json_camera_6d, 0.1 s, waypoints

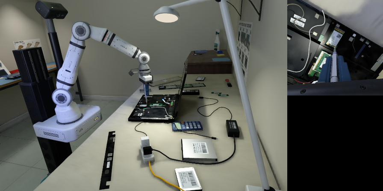R 20 -15 1208, 9 93 35, -36 -30 88, 11. Base. Camera 505, -9 -93 -35
{"arm": {"position": [0.020, -0.015, 1.208], "rotation": [-0.930, 0.202, -0.307, -0.357, -0.299, 0.885], "gripper": 0.011}, "base": [0.000, 0.000, 0.000]}

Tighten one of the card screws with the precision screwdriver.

{"arm": {"position": [0.017, -0.018, 1.210], "rotation": [-0.541, 0.346, -0.767, -0.836, -0.118, 0.536], "gripper": 0.000}, "base": [0.000, 0.000, 0.000]}
